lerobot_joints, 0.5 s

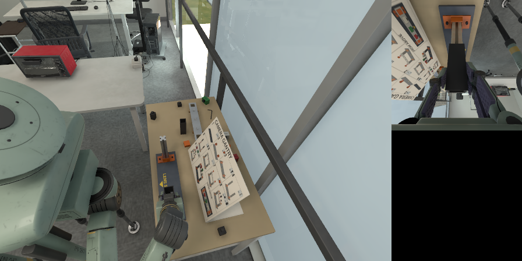R joints 88 76 -49 131 138 -99 -35, 471 -28 227, -3 65 -76, -100 -5 0, 38. Torso joints 621. Base. Camera 506 -305 939, 12 64 -76, 99 -14 4
{"j1.pos": 88.2, "j2.pos": 76.4, "j3.pos": -48.8, "j4.pos": 131.5, "j5.pos": 137.8, "j6.pos": -98.6, "j7.pos": -35.4, "grip.pos": 31, "t1.pos": 620.8, "forward.pos": 0.0, "left.pos": 0.0, "turn_left.pos": 0.0}

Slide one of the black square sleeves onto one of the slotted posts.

{"j1.pos": 93.3, "j2.pos": 65.6, "j3.pos": -59.5, "j4.pos": 137.5, "j5.pos": 126.3, "j6.pos": -99.9, "j7.pos": -40.2, "grip.pos": 24, "t1.pos": 620.7, "forward.pos": -0.1, "left.pos": 0.1, "turn_left.pos": 0.0}
